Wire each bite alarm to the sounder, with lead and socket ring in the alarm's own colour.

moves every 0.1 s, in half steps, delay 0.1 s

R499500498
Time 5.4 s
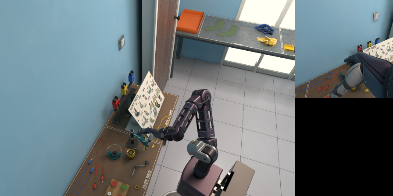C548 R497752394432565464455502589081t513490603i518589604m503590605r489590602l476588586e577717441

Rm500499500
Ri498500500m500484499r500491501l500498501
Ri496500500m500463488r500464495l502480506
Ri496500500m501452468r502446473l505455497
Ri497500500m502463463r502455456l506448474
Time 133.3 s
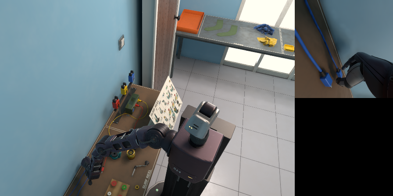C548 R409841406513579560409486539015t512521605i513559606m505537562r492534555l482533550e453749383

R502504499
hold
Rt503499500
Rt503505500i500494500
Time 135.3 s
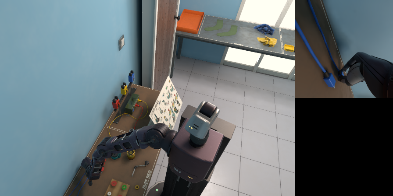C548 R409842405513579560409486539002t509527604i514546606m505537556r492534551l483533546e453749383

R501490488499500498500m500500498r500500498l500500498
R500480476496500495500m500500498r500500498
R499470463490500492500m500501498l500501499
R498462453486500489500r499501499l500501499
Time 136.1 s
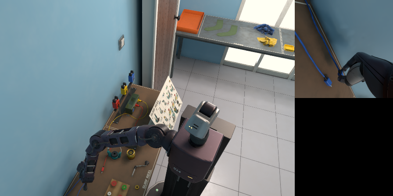C548 R408830387524585547408505539003t511527604i513546606m505538553r491534548l482534543e445734386

R495466423479500483500t503512497i502489496r500501499l500501499
R497472431482500484500r500501499
R496476438483500486500t502511497
R497480444485500487500
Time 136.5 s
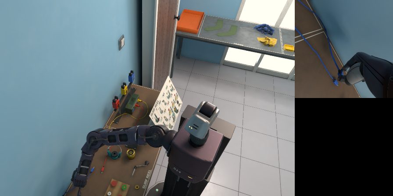C548 R407824372534587535409521536003t511527605i514547606m505538553r492536547l482535542e443730384

R499484454487500491500
R500486462490500492500
R502492479
R501498493
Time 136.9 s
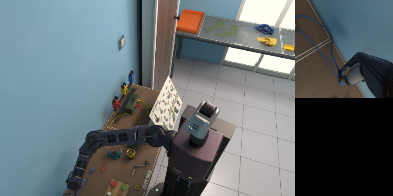C548 R407822364539587529411529535003t510527605i514547606m505538553r492536547l482535542e443729383

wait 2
R503498501
hold
B498500500
B492498500
B484496499
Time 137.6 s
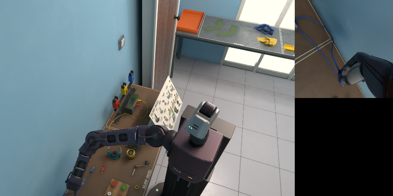C548 R407822364539587529411529535003t510527605i514547606m505538553r492536547l482535542e443730384

B475495499
B466493499
B458491499
B452490499
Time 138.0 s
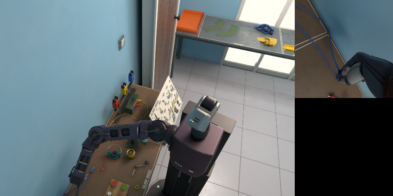C548 R411822376539587529411529535003t510527605i514547606m505538553r492536547l482535542e448729397

B447489498
B441488498
B437487498
B434486498
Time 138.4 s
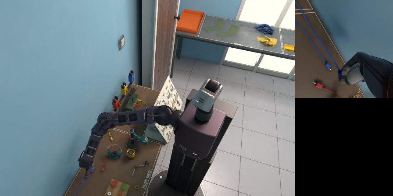C548 R419822400540587528411529535003t510527605i514547606m505538553r492536547l482535542e457730421

B431485498
B431485498
B431485498
B432486498
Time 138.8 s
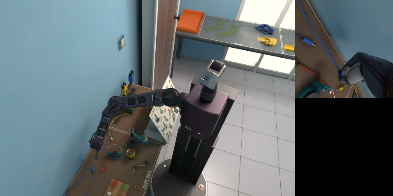C548 R431822433540587528411529536003t510527605i514547606m505538553r492536547l482535542e467730450

B435487498
B439487498
B445488499
B449489499
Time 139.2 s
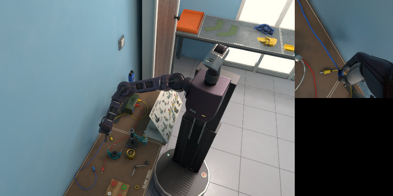C548 R440821456540587528411529536003t510527605i514547606m505538553r492536547l482535542e477730476

B455491499
R500500496500500500500 B462492499
B470494499
B479496499
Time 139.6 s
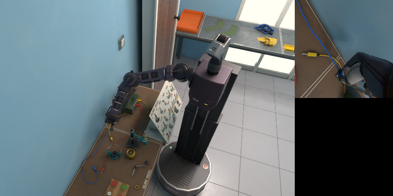C548 R446822474540588527411529536003t510527605i514547606m505538553r492536547l482535542e483730493

B488497500
R502500495
hold
hold
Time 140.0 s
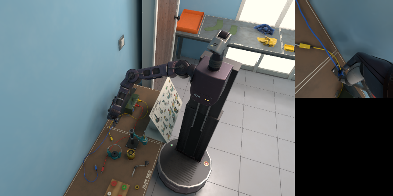C548 R448822478540588527412529536003t510527605i514547606m505538553r492536547l482535542e484730496

R502498499
Rt501511497
hold
hold
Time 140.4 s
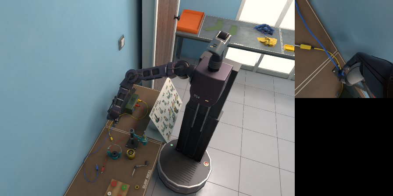C548 R448822478540587528412529537003t510527605i514547606m505538553r492536547l482535542e484730496

hold
hold
hold
hold
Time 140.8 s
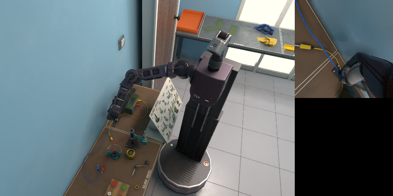C548 R448822478540587528412529537003t509527605i514546606m505538553r492536547l482535542e484730496

hold
hold
hold
hold
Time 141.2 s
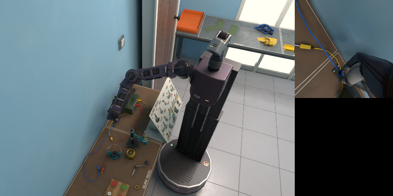C548 R448822478540587528412529537003t509527605i514546606m505538553r492536547l482535542e484730496

hold
hold
Rt504511497
hold
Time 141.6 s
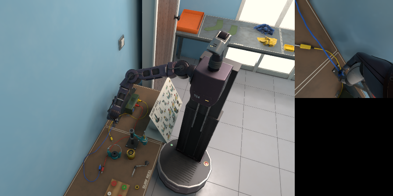C548 R448822478540587528412529537003t509527605i514546606m505538553r492536547l482535542e484730496

hold
hold
hold
hold
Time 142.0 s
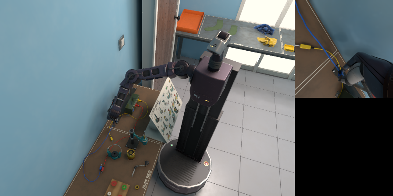C548 R448822478540587528412529537003t510527605i514546606m505538553r492536547l482535542e484730496

hold
R504502500497494499500
R507504501495488498500
R510508502493482499500
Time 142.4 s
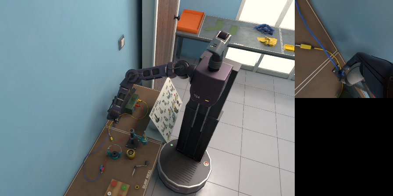C548 R448822478540588528411530534003t510527605i514546606m505538553r492536547l482535542e484729497

R511510504490478498500
R512512503488474497500
R513512505486470498500
R515514504485466500500
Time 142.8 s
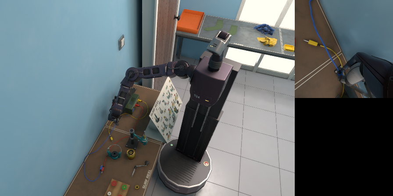C548 R450825479537589527407533516003t510527605i514546606m505538553r492536547l482535542e484728501

R517514503486466502500
R519514502486466502500
R517512503486466502500
R517512503488464503500
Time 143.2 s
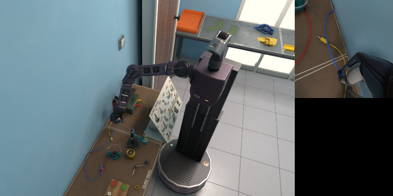C548 R453828479528592526406532486003t510527605i514546606m505538553r492536547l482535542e485726507

R518512505489464505500
R521510503489466505500
R522510505492466506500
R525510506494464507500
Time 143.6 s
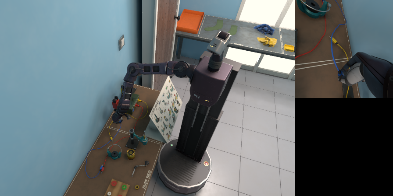C548 R456831480519595525411528463003t510527605i514546606m505538553r492536547l482535542e487726511

R526508508495464509500
R530508508495464509500
R534506511498464510500
R537506514501464511500
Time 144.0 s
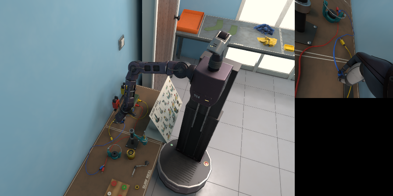C548 R461833482507596526423521440003t510527605i514546606m505538553r492536547l482535542e488726515

R542504516501464513500
R548504518500466515500
R553504524501468517500
R559504532502468519500
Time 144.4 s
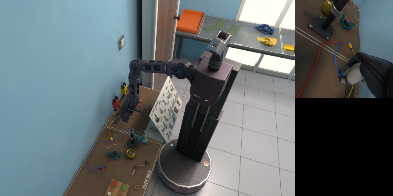C548 R469834486491596526438515423003t510527605i514546606m505538553r492536547l482535542e490726519

R563504537502470523500
R566504544504476527500
R564504548504482529500e514526507
R551504549504488529500e514532502
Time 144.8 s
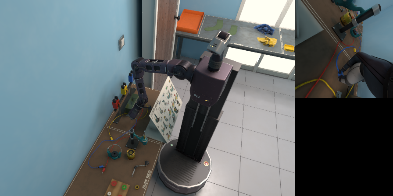C548 R483835496467591524453507412003t510527605i514546606m505538553r492536547l482535542e493729522

R540506543504494529500t502513496i502488496
R528506538505498526500t502512496i502489496r500501500
R518504529506500522500
R512502521506502517500t502511497
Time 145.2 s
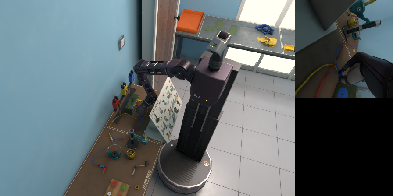C548 R489835505450583526455501411002t510528604i515547606m505538553r492536547l482535542e497736523

R507502516506502513500
R504500509503502507500
R502500504502502504500
hold
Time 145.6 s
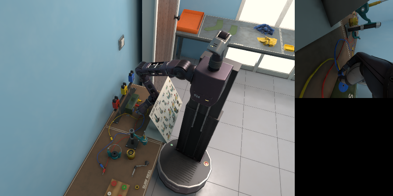C548 R489836507446579528454500411002t510527605i515546606m505538553r492536547l482535542e498738523

hold
R501500497
hold
hold
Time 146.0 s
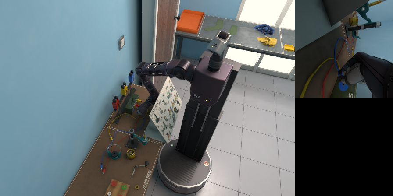C548 R489836507445579528454500411002t510527605i515546606m505538553r492536547l482535542e498739523

hold
Rt504512497
hold
hold
R498500496
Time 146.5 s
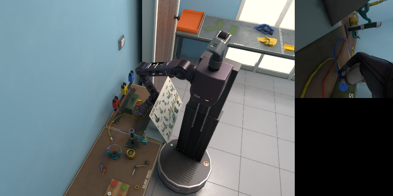C548 R489836507445579528454500411002t510527605i515547606m505538553r492536547l482535542e498739523

hold
R501500497
hold
R503498501500498500500
R502498510501494502500
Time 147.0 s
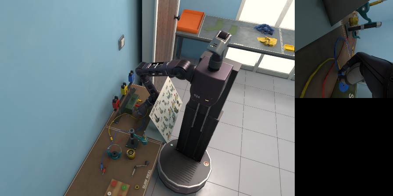C548 R489836507445579528454500411002t510527605i515547606m505538553r492536547l482535542e498739523

R502498519502488504500
R499500516
R493500510
R490498502
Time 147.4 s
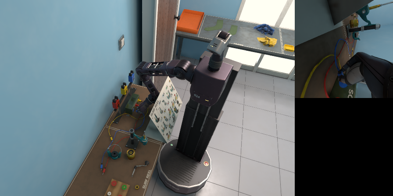C548 R489836510442578525459499409002t510528605i515547606m505538553r492536547l482535542e499738524

R492498502
R494500501
R492500502
R492498502
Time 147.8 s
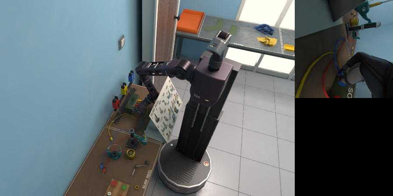C548 R486836511443578526459500409002t510528605i515547606m505538553r492536547l482535542e498738524

R492498502
hold
R497500499
Rt503514496i501487496
